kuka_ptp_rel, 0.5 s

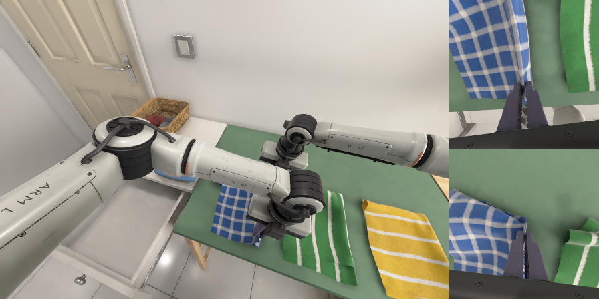R joints 79 40 -94 97 -104 71 77, 509 -164 832, 15 9 -98, -30 -94 -13, 3. L joints 82 -12 -102 90 -100 87 85, 317 -100 832, 7 13 -99, -31 -94 -14, 8. Torso joints 366. Base. Head 0 45. Camera 151 0 1337, 71 0 -71, 0 -100 0

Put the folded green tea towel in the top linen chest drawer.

R: PTP_REL {A1 -2.17, A2 3.71, A3 -0.43, A4 -0.24, A5 0.79, A6 -2.20, A7 -3.95}
R: GRIP(5.5)
L: PTP_REL {A1 -4.45, A2 -5.17, A3 0.06, A4 -8.18, A5 -1.39, A6 0.65, A7 -2.55}
L: GRIP(5.8)
